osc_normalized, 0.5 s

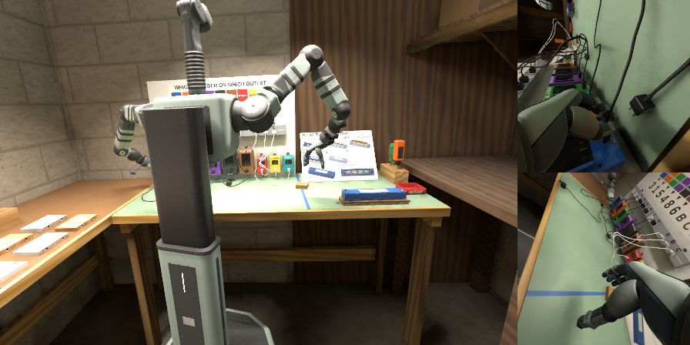R 332 -378 176, 0 0 -100, 43 90 0, 76, tips 13 -5 104, 18 83 105, 3 84 105, -10 84 102. L 428 514 62, 57 15 -81, -25 97 0, 6, tips 13 -29 104, 20 -48 106, 6 -48 105, -8 -34 55. Base. Camera -803 -498 447, 92 30 -25, 30 -95 -5

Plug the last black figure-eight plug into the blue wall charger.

[-0.004, -0.003, 0.000, 0.000, 0.000, 0.000, -0.89, 0.000, 0.000, 0.000, 0.000, 0.000, 0.000, 0.000, 0.000, 0.000, 0.000, 0.000, 0.000, 0.078, 0.011, 0.027, 0.000, 0.000, 0.000, 1.00, 0.022, -0.187, -0.102, -0.030, 0.108, -0.048, -0.013, 0.096, -0.056, 0.000, 0.001, -0.008, -0.002, -0.001, 0.001]
